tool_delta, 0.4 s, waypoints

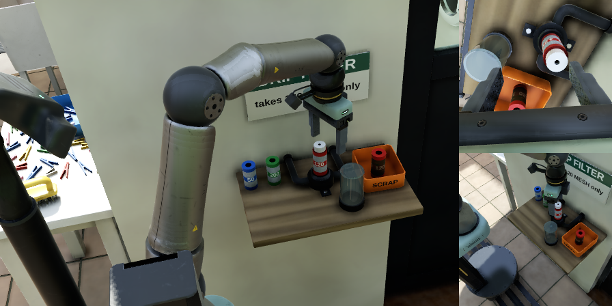R 124 801 991, 0 100 0, -55 0 83, 76. Camera 952, -8 63 77, 99 13 0

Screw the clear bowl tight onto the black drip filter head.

R497450500500500402500
